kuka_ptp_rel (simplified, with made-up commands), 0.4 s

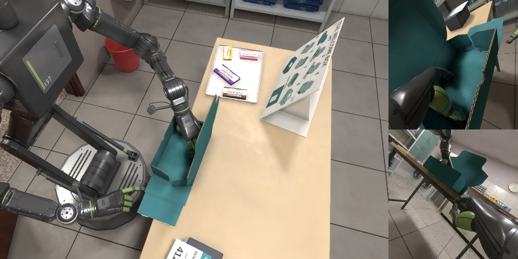R joints -22 27 -3 97 121 -28 -104, 385 -214 733, 54 37 -76, 62 45 65, 0, tips 33 78 95, 29 110 121, 5 40 64, -10 37 59, -22 38 55. L joints 42 23 -54 91 41 -61 8, 518 31 816, 2 -1 -100, -73 68 -2, 95, tips 15 8 124, 24 -101 125, 6 -103 125, -10 -40 66, -22 -39 60. Torso joints 428. Base. Camera 706 -498 1759, -16 53 -83, 96 29 0

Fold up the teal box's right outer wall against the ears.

R: PTP_REL {A1 7.81, A2 1.41, A3 -2.71, A4 -3.83, A5 -1.09, A6 -2.10, A7 4.11}
L: PTP_REL {A1 -0.01, A2 0.01, A3 0.00, A4 0.05, A5 -0.03, A6 -0.02, A7 0.03}
L: GRIP(79.1)
